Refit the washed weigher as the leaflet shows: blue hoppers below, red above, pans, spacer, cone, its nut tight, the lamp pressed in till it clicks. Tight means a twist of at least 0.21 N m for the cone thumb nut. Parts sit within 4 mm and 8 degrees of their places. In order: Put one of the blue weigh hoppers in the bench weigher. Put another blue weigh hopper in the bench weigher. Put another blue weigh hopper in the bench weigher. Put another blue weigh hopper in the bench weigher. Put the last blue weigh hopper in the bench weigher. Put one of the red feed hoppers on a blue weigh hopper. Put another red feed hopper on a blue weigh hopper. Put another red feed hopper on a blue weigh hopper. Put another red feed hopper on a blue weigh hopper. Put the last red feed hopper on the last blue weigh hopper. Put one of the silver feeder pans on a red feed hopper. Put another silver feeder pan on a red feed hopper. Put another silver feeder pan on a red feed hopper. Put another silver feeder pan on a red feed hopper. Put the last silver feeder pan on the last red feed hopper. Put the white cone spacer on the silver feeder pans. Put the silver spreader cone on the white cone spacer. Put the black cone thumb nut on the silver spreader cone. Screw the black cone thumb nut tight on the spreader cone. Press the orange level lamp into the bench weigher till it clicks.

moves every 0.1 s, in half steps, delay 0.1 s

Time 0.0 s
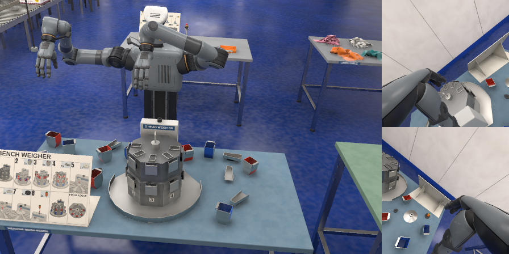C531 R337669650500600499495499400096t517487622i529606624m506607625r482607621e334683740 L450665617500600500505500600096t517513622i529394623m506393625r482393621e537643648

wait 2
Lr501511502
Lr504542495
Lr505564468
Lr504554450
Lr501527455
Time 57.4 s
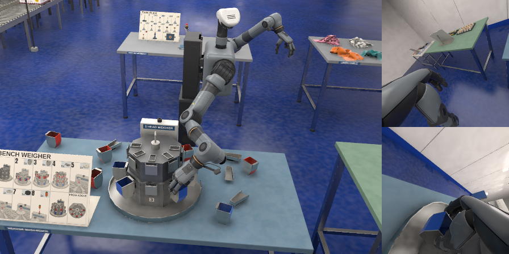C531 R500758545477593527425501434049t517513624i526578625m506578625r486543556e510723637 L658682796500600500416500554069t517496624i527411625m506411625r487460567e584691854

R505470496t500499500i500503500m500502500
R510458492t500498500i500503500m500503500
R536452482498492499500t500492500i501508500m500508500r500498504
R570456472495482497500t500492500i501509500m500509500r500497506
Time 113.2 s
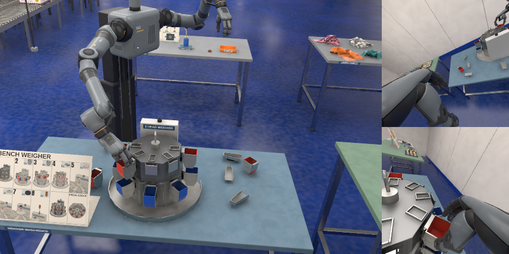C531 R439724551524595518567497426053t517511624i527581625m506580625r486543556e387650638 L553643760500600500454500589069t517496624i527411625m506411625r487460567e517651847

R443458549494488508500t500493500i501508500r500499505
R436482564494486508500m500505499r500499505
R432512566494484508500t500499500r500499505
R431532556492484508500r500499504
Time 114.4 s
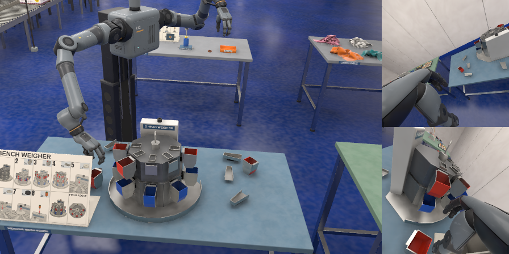C531 R400743575502600503587500451069t516504624i527589625m506589624r487540567e359640649 L552643760500600500454500589069t517496624i527411625m506411625r487460567e517651847

R485572522
R490558520
R498530510
R500510504
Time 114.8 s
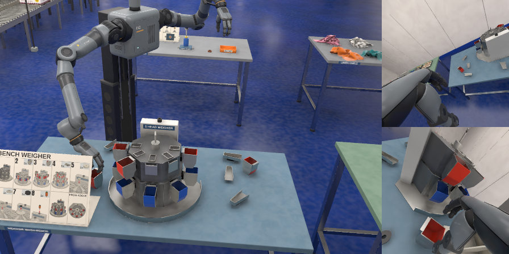C531 R396759580501600500589499455069t516504624i527589625m506589624r487540567e357654653 L552643760500600500454500589069t517496624i527411625m506411625r487460567e517651847

hold
hold
R500500500
Re490518514
Re483532524
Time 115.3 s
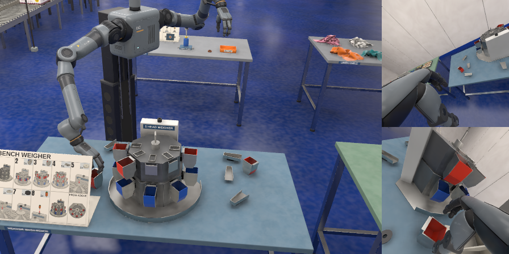C531 R396760580500600500589500455069t516504624i527589625m506589624r487540567e357655653 L553643760500600500454500589069t517496624i527411625m506411625r487460567e517651847

Re483536528
Re487540528
Re491544530
Re495548532
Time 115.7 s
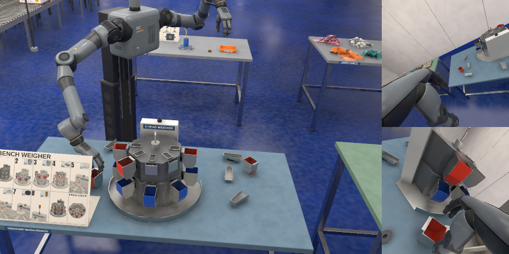C531 R396760580501600500589499455069t516504624i527589625m506589624r487540567e354662659 L553643760500600500454500589069t517496624i527411625m506411625r487460567e517651847

Re501552532
Re503538522
hold
hold
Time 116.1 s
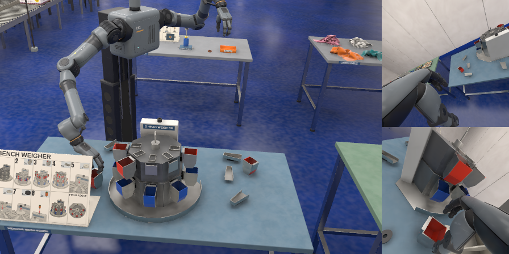C531 R396760580501600500589499454069t516504624i527589625m506589624r487540567e353672665 L553643760500600500454500589069t517496624i527411625m506411625r487460567e517651847

hold
R500518500500500502500
R498538498
R498550498
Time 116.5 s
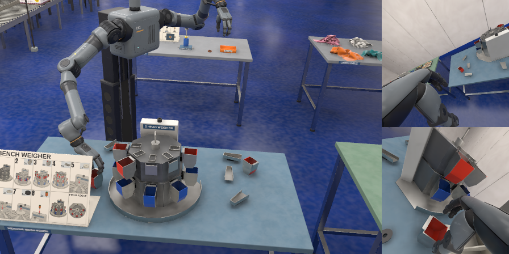C531 R396763580500600500589500454069t516504624i527589625m506589624r487540567e354673665 L553643761500600500454500589069t517496624i527411625m506411625r487460567e517651847

R500550500
R500538500
R500522502
hold
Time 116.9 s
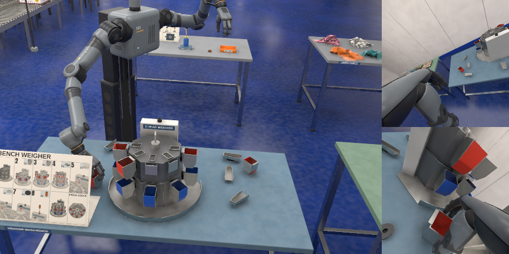C531 R396772580500600500589500454069t516504624i527589625m506589624r487540567e361679664 L553643760500600500454500589069t517496624i527411625m506411625r487460567e517651847

R500502500
hold
hold
Rt500502500i500498500m500497500
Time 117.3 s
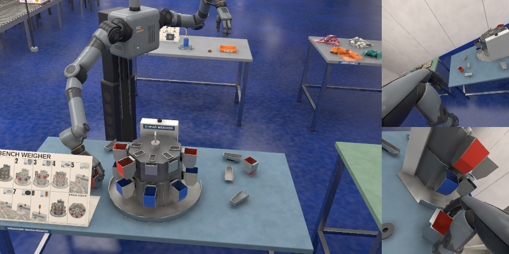C531 R396773580500600500589500454069t516504624i527589625m506589624r487540567e362679663 L553643760500600500454500589069t517496624i527411625m506411625r487460567e517651847

Rt500508500i499493500m500492500
Rt500511500i499489500m500488500
Rt500511500i499489500m500488500
Rt500510500i499489500m500489500
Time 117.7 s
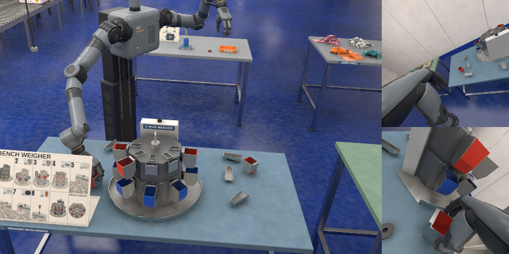C531 R396773580500600500589500454053t516512624i527581625m506580624r487540567e362679664 L553643760500600500454500589069t517496624i527411625m506411625r487460567e517651847

Rt500498500i500495500m500501500
Rt501505499i500498499m500498499r500500499
Rt501514498i500496499m500495498r500500497
R500498500t502522497i499493499m500491498
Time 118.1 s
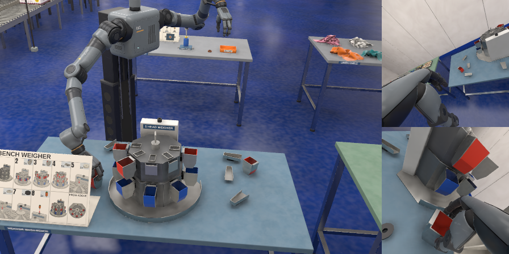C531 R396773580500600500589500454049t516512624i526578625m506578624r487540566e362679664 L553643760500600500454500589069t517496624i527411625m506411625r487460567e517651847

R500484500t501519497i499492499r500500497
R498464500t501520497i499489499m500488498r500500497
R490438500i499488498r500500497
R478416497m500488497r500500497
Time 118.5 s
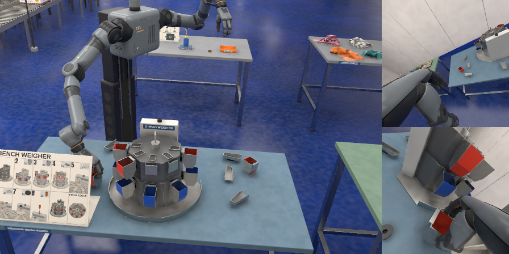C531 R396768580500600500589500454047t516514623i526578625m506577625r487540562e359677664 L553643760500600500454500589069t517496624i527411625m506411625r487460567e517651847

R470402497500500500500r500500497
R464398495500502500500
R456398493r500501497
R450402493e462442511
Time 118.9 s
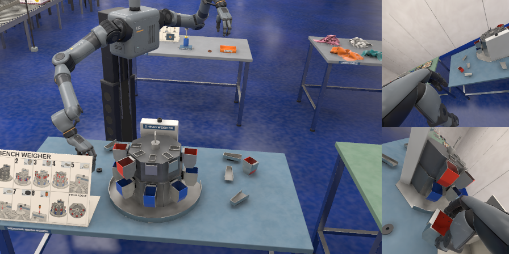C531 R390750579499600499589500454047t516514624i526577625m506577625r487540559e348666667 L552643760500600500454500589069t517496624i527411625m506411625r487460567e517651847

R442406493500502500500e468450509
R436410492i499490499r500501499e474458511
R430412496502504500500e476462515
R428416500e478464517
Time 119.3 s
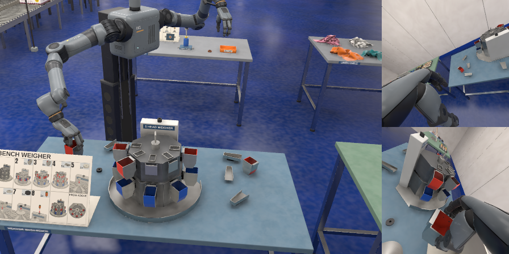C531 R376727578499600499588500453047t516514624i526577625m506577625r487542557e340655670 L553643760500600500454500589069t517496624i527411625m506411625r487460567e517651847

R426418504500502500500e478468519
R426420506500502500500e481484524
R424424510e489512522
R418428512502502500500e494514518
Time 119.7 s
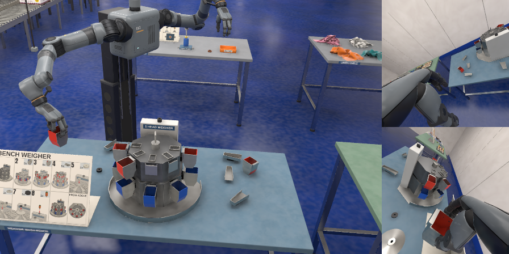C531 R360709579499600499587500451047t516514624i526577625m506577625r487542557e335649675 L553643760500600500454500589069t517496624i527411625m506411625r487460567e517651847

R412440514e498512512
R410452516502502500500e500508506
R422468514
R438482511500502500500
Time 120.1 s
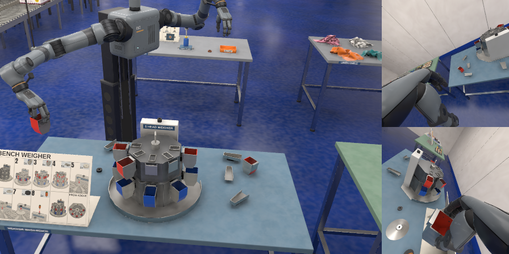C531 R341697582500600500587500450047t516514624i526577625m506577625r487542557e334652678 L552643760500600500454500589069t517496624i527411625m506411625r487460567e517651847

R466492505
hold
R500500500
hold
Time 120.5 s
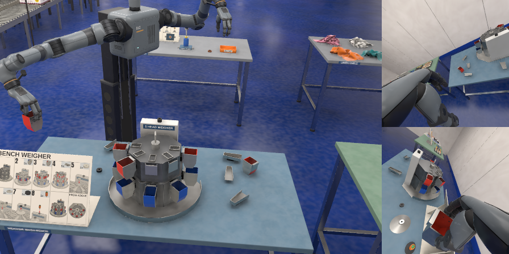C531 R335696583500600499586500450047t516514624i526577625m506577625r487542557e334651678 L552643760500600500454500589069t517496624i527411625m506411625r487460567e517651847

hold
B504500503
B511500509
R504498500 B518500517
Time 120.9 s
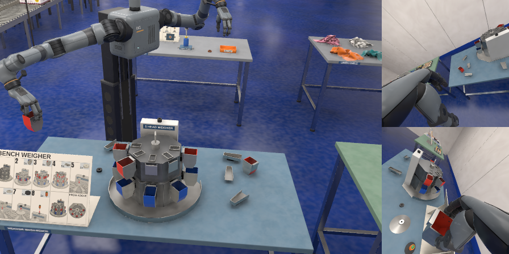C531 R336696582500600499587500450047t516514624i526577625m506577625r487542557e335651678 L553642761500600500454500589069t517496624i527411625m506411625r487460567e517651847

B526501524
R510498496 B534501530
L508504501 B541501535
B547502539
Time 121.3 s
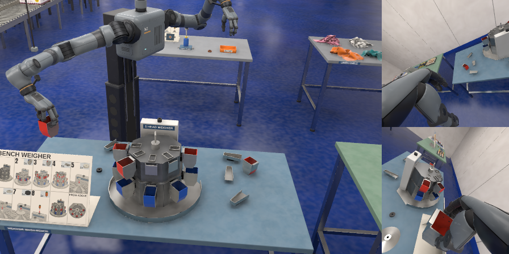C531 R361696571500600499590500456047t516514624i526577625m506577625r487542557e349651667 L563642764500600500447500585069t517496624i527411625m506411625r487460567e521651848

B552502545
R504498501 B557503548
R506498501 B561503551
B566504555
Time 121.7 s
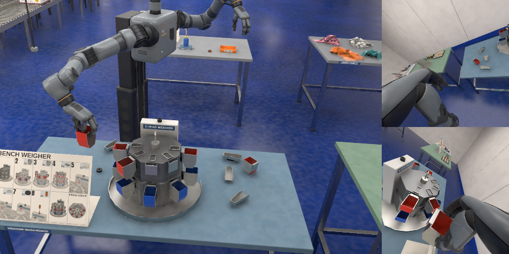C531 R401696556500600499594500467047t516514624i526577625m506577625r487542557e382651649 L580643772500600500438500578069t517496624i527411625m506411625r487460567e528651850

L505502503 B568504556
R504496501 B570504558
B571504558
B573504560
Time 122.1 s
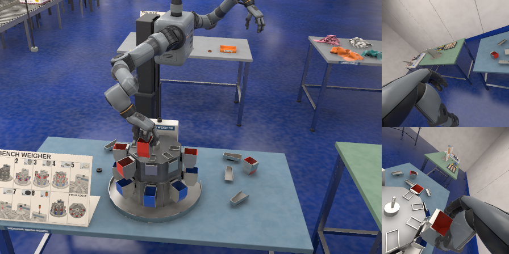C531 R472696541500600500599500486047t516514624i526577625m506577625r487542557e428651631 L605643788500600500424500565069t517496624i527411625m506411625r487460567e537652854

B571504559
B570504558
B568504557
B566504554
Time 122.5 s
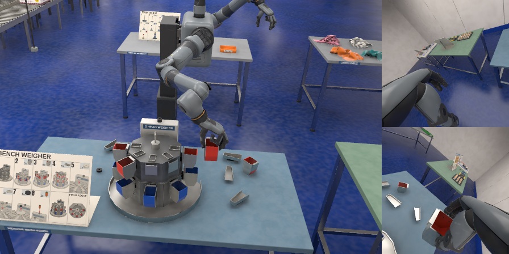C531 R539696541500600500600500504047t516514624i526577625m506577625r487542557e480651621 L625643808500600500413500550069t517496624i527411625m506411625r487460567e547652860

B562503551
B557503546
B552503543
R494498500 B546502538
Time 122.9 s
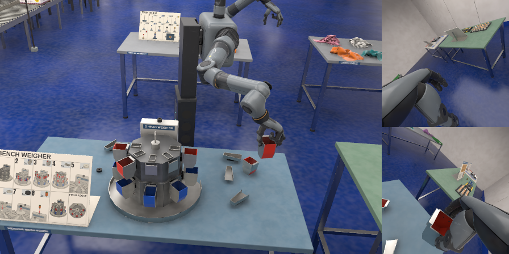C531 R595696550500600499598500520047t516514624i526577625m506577625r487542557e526651620 L639643827500600500407500536069t517496624i527411625m506411625r487460567e554652867

L494498500 B540502532
L496498499 B534501526
B526501521
R494498500 B519501514
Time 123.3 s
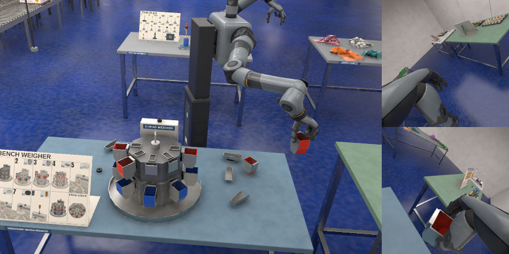C531 R629696560500600499596500529047t516514624i526577625m506577625r487542557e556651624 L647643840500600500404500527069t517496624i527411625m506411625r487460567e558651872

R490498498 B511501509
B503501503
R493498498 B493501497
B482501492
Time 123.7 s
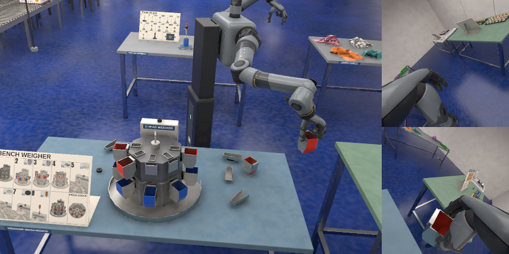C531 R635696562500600499595500530047t516514624i526577625m506577625r487542557e564651625 L649643843500600500403500525069t517496624i527411625m506411625r487460567e560651874

B471501488
B462501484
L490496498 B453501479
R492496500 L493498498 B445501473
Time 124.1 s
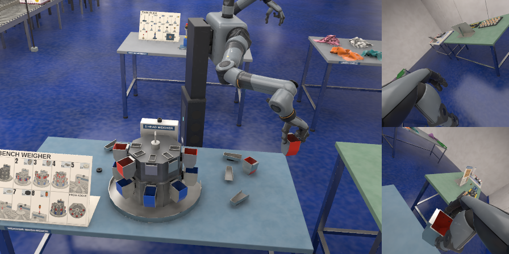C531 R611696555500600499597500525047t516514624i526577625m506577625r487542557e547651622 L642643834500600500405500531069t517496624i527411625m506411625r487460567e556651871

L496498499 B439502468
B435502463
B433502461
R497498500 B433502462
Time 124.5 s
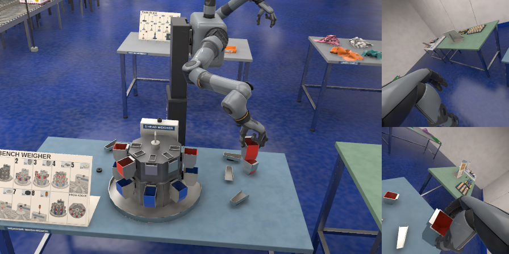C531 R565696544500600499599500515047t516514624i526577625m506577625r487542557e510651618 L624643818500600500409500541069t517496624i527411625m506411625r487460567e543651864

B435502462
B438502463
B442502466
B448502470
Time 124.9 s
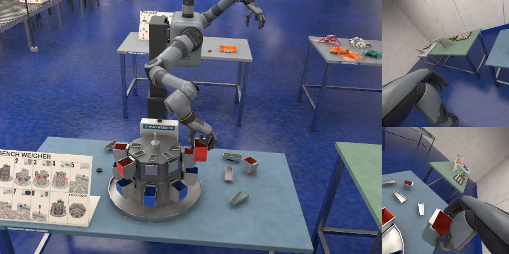C531 R514696538500600500600500503047t516514624i526577625m506577625r487542557e468651618 L604643804500600500414500551069t517496624i527411625m506411625r487460567e530651859

B457501476
B466501483
R511498502 L507504504 B477500488
B488500494
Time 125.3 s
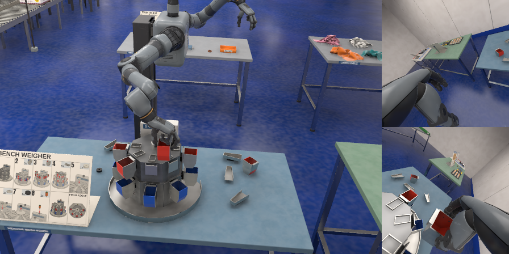C531 R481696537501600499600499496047t516514624i526577625m506577625r487542557e439651621 L591642796500600500418500557069t517496624i527411625m506411625r487460567e520651856

R511498501 L511504501
R506498501501500503500t503520497r500501500
R504500500
hold
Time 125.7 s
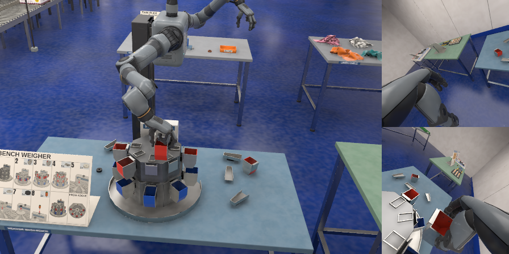C531 R481696538499600500600501496047t517514624i526577625m506577625r486543557e436651621 L591643796500600500418500557069t517496624i527411625m506411625r487460567e518651856

hold
hold
hold
R502498501
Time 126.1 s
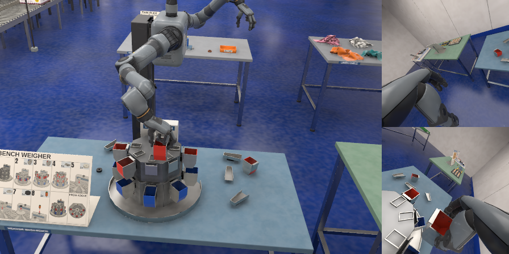C531 R480696538500600500600500495047t517514624i526577625m506577624r486543557e436651621 L590643796500600500418500557069t517496624i527411625m506411625r487460567e518651856

Rt501521497
hold
R493508496
R486526488
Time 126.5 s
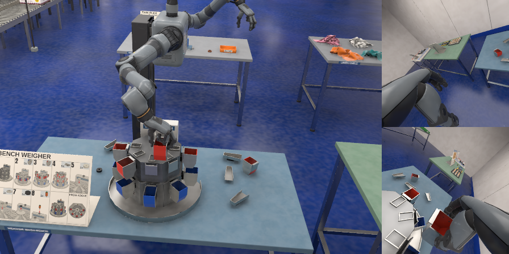C531 R480696538499600500600501495047t517514624i526577625m506577624r486543557e435651621 L591643795500600500418500557069t517496624i527411625m506411625r487460567e519651856

R480546478
R474560469
R469570474500500500500
R467576486
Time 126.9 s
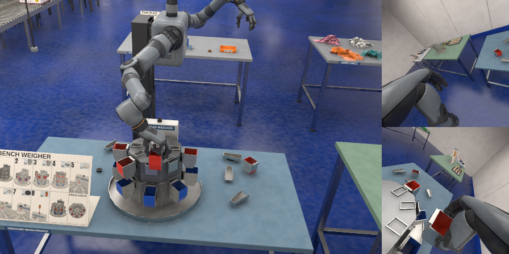C531 R475707532500600500600500495047t517514624i526577625m506577624r486543557e441653618 L590643796500600500418500557069t517496624i527411625m506411625r487460567e519651856

R470568501
R474556511
R482536513
R494514506
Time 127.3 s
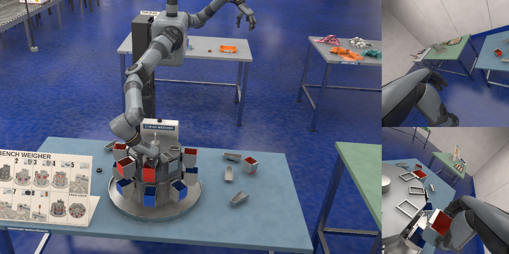C531 R469721533500600500600500495047t517514624i526577625m506577624r486543557e447657617 L590643795500600500418500557069t517496624i527411625m506411625r487460567e519651856

hold
hold
hold
hold
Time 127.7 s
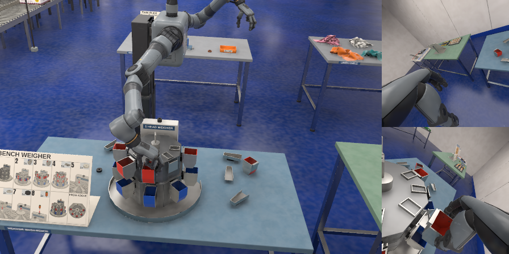C531 R469722533500600500600500495047t517514624i526577625m506577624r486543557e447658617 L591643795500600500418500557069t517496624i527411625m506411625r487460567e519651856

R499508518503500499500
R500516532504498497500
R499520527t500521496i500490498
R499518513
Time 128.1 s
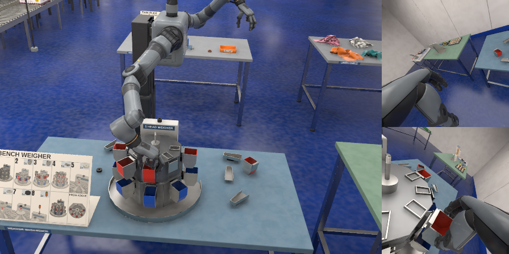C531 R469725537501600501600499496047t517514624i526577625m506577624r486543557e443661620 L590643796500600500418500557069t517496624i527411625m506411625r487460567e519651856

R502522505502500501500
R502524501
R500522500
R500516500t503521497
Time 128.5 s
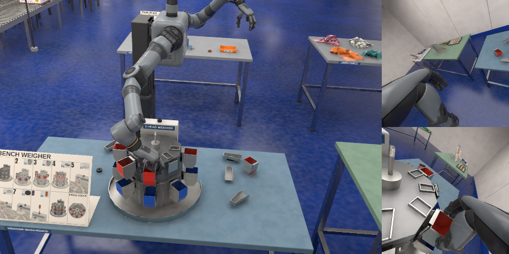C531 R469730538500600502600500496047t515514623i526577625m506577624r486543557e444663620 L591643795500600500418500557069t517496624i527411625m506411625r487460567e518651856

R500508500
R500500500
hold
hold
Rt501516498i500493499m500492498
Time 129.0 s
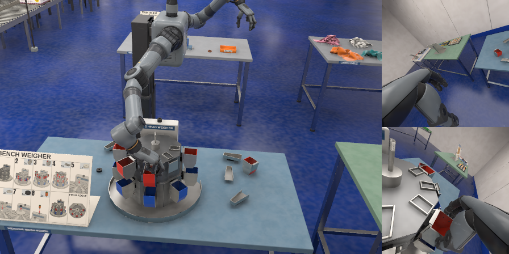C531 R469731538500600502600500496047t516514624i526577625m506577624r486543557e445663620 L590643796500600500418500557069t517496624i527411625m506411625r487460567e519651856

R500496500t500505500i500498500m500497500
R500490500t500499500i500501500m500501500
R500482500t500499500i500501500
R500470500t500499500i500502500m500502500e481482505
R503456502t500498500i500502500m500502500
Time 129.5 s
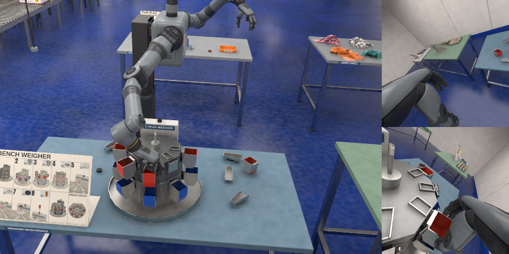C531 R469729538500600502600500496051t516511624i526578625m506578625r486543557e444663620 L590643795500600500418500557069t517496624i527411625m506411625r487460567e519651856

R526442515t500495500i501506500m500506500r500499501
R552438529t501492500i501510500m500511500r500499505
R574448543t501494500i501509500r500497507
R590462552r500498507
